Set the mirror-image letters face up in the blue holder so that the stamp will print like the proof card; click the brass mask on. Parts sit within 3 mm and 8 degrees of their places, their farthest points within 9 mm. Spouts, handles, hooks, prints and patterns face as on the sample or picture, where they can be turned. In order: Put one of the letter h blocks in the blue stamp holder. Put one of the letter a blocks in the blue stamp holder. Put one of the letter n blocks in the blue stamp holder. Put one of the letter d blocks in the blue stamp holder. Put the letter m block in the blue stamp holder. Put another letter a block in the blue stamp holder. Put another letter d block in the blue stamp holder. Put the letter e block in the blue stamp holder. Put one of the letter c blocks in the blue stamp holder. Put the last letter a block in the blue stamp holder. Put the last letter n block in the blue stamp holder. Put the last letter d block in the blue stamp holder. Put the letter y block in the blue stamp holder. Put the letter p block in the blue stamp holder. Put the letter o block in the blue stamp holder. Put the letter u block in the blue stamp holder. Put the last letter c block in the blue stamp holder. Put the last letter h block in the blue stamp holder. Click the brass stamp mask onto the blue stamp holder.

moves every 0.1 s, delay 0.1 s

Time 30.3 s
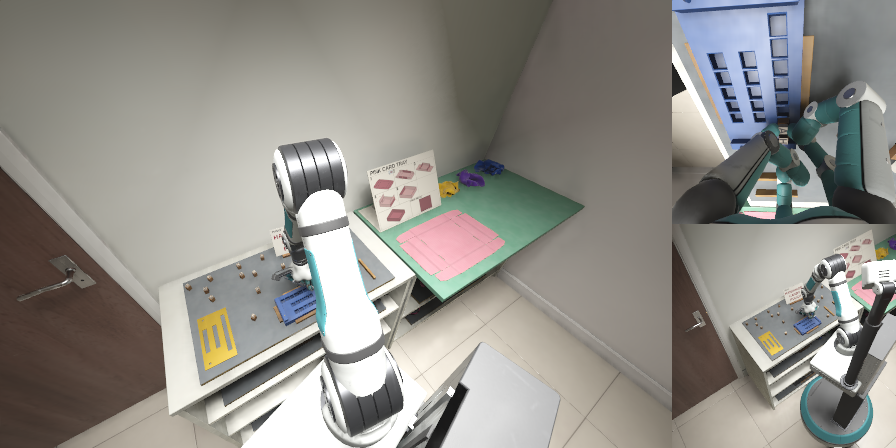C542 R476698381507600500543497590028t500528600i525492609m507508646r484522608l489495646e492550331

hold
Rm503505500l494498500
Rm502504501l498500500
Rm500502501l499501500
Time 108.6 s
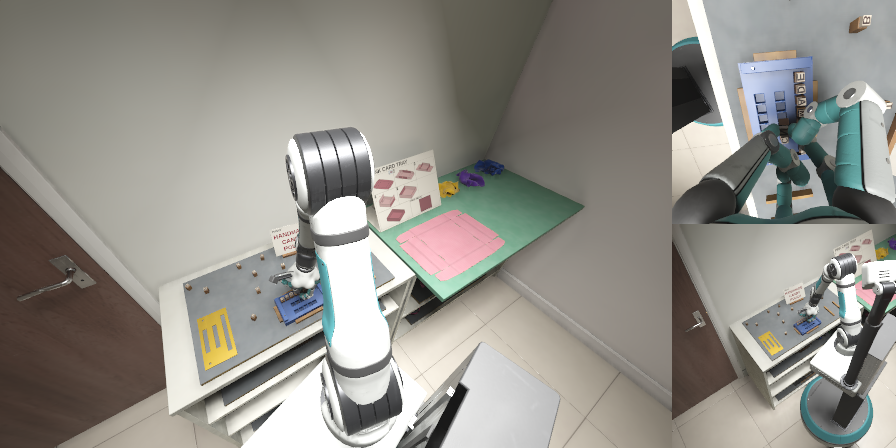C542 R470690368479598500545510589029t500528600i525492609m508509646r484522608l489496647e500541319

hold
R501500500
hold
hold
R501500500
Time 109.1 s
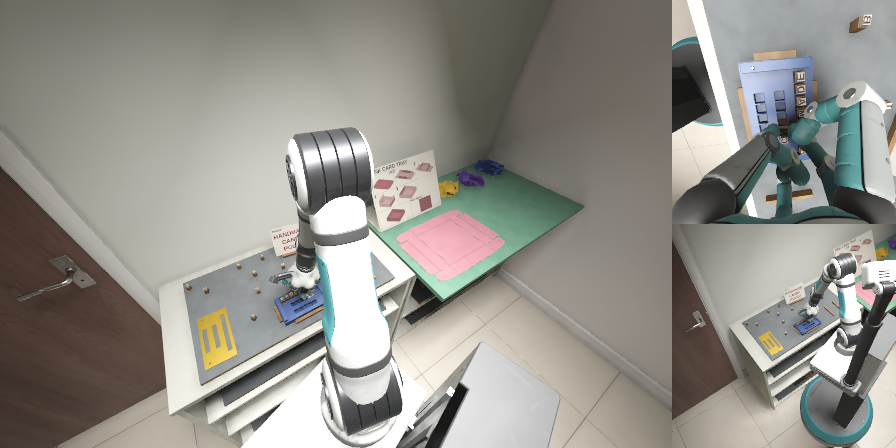C542 R471690368479598500545510589029t500528600i525492609m508509646r484522608l489496647e500541319

R501505500501496499500
R500511500502493498500
R500513499502494498500
R500511499
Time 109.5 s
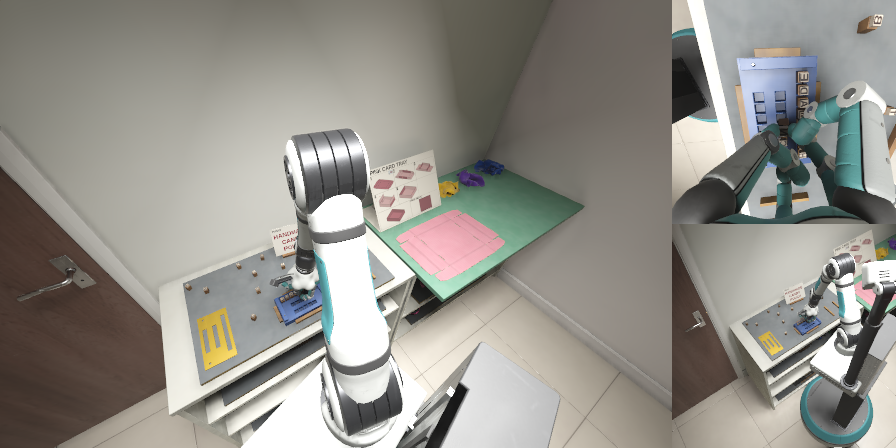C542 R471694369482598500539507592029t500528600i525492609m508509646r484522608l489496647e498543322

R501508499501499500500
R501507499
R501507500
R501507500
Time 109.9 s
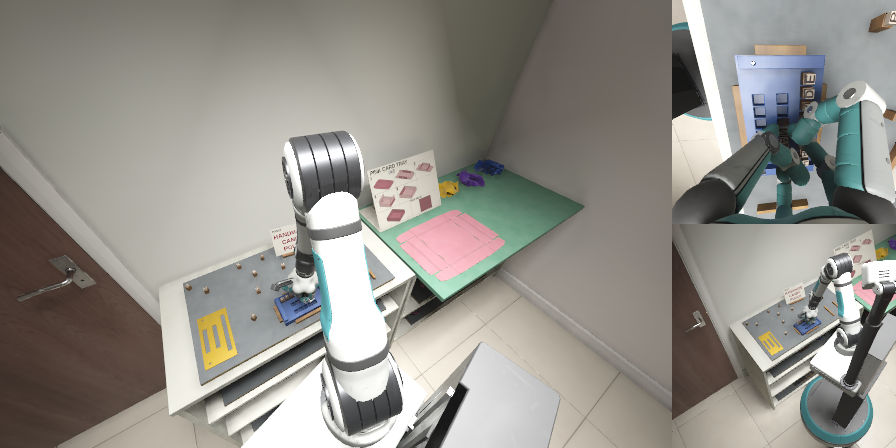C542 R471697369482598501538507592028t500528600i525492609m507507645r484522608l489494647e497544325

hold
R499504501m496499499l509508495
Rm495497497l508506495
Rm494495496l507505496
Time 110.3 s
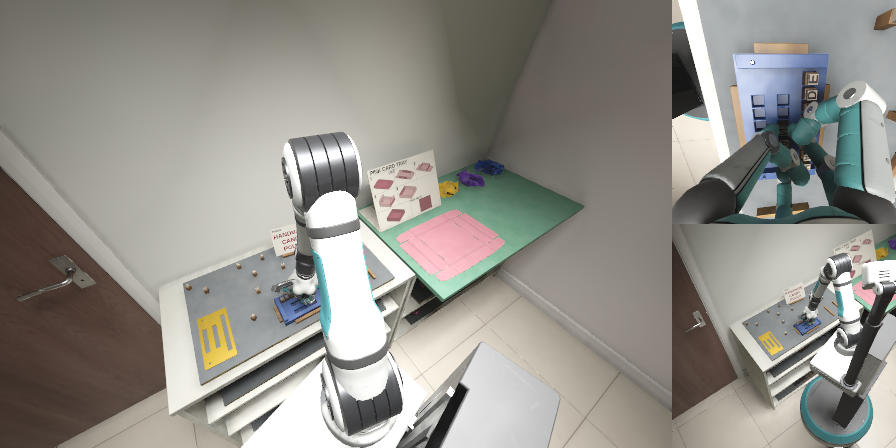C542 R471698368482598501538507592029t500528600i525492609m508509647r484522608l489495646e497545326

Rm493493495l506504497
Rl505504497
hold
hold
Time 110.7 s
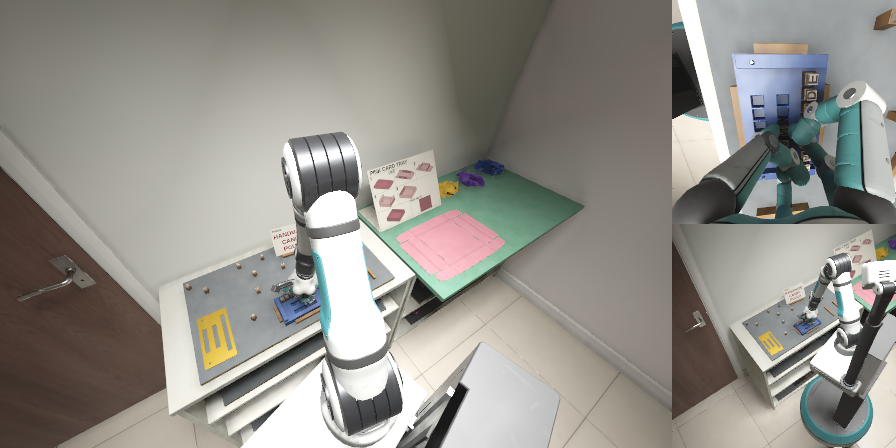C542 R471698369482598501538507592028t500528600i525492609m508508646r484522608l489495647e497545326

Rm504505500l494498500
hold
Rl494498500
Rm504505500l495499501
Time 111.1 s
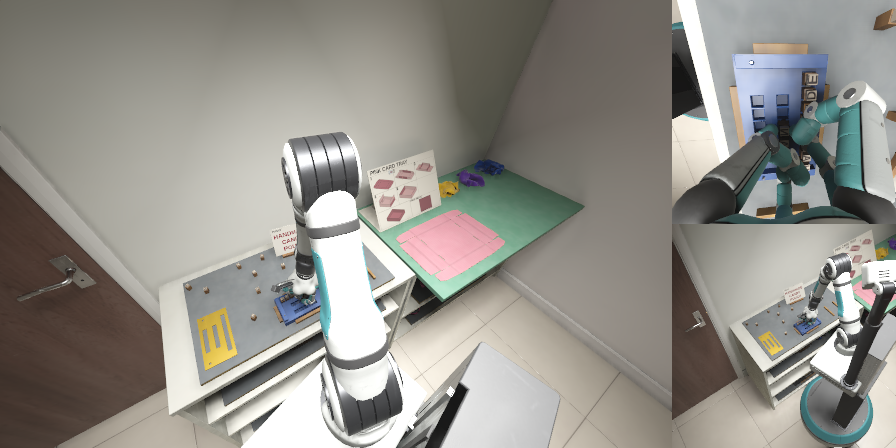C542 R471698369482598501538507592031t500528600i525492609m510511646r484522608l484493646e497545326

Rm504506501l499500500
Rm504508502l501501500
Rm504508504l502501500
Rm502506504
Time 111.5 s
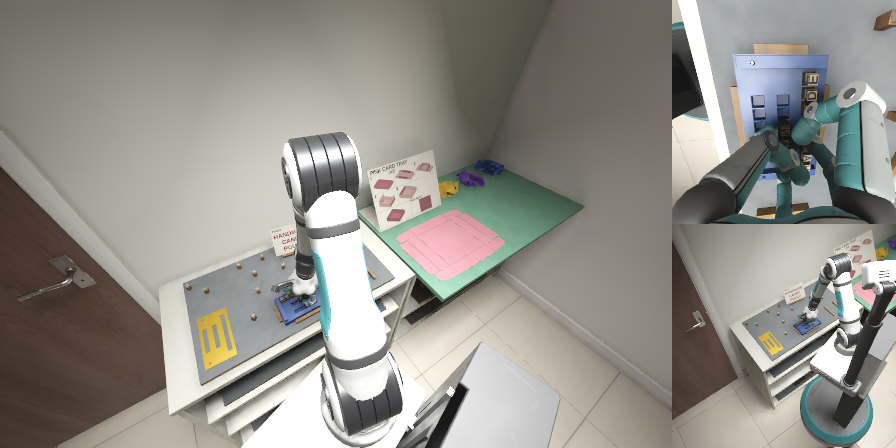C542 R471698368482598501538507592033t500528600i525492609m512514645r484522608l483493647e497545326

Rm500504503
Rm499502502l501500500
Rm499502502
Rm500501502
Rm502500502
Rm505500501
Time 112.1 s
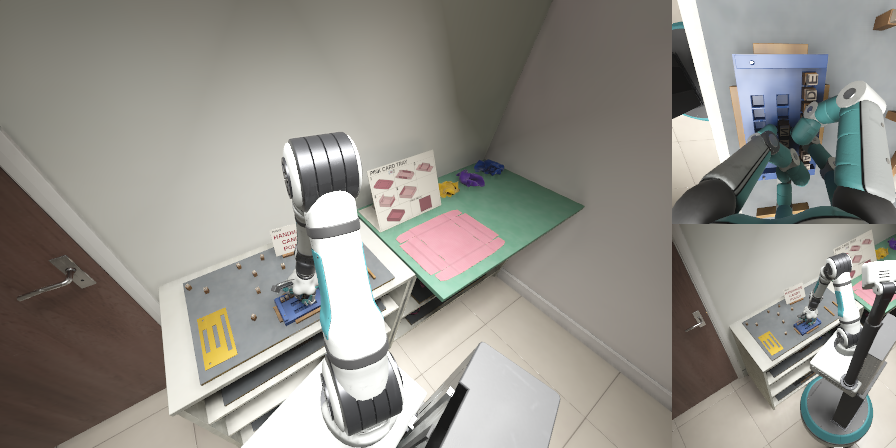C542 R471698369482598501538506592032t500528600i525492609m509514647r484522608l485494647e497545326

Rm507500500
Rm508502500
Rm507502500
Rm505504500
